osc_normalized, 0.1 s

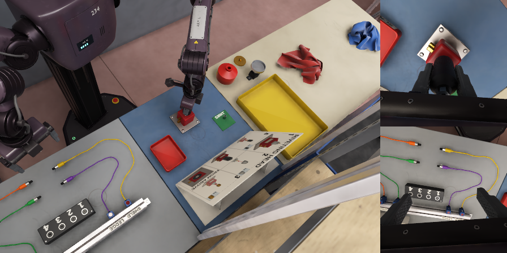R 328 -394 300, 0 0 -100, 0 100 0, 110. L 512 101 115, 0 0 -100, -34 94 0, 36. Base. Camera 745 -398 1061, -16 41 -90, 79 60 13

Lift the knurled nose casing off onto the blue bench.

[0.000, 0.000, 0.000, 0.000, 0.000, 0.000, -1.00, 0.004, 0.003, 0.047, 0.001, 0.002, -0.010, 1.00, 0.000, 0.000, 0.000]
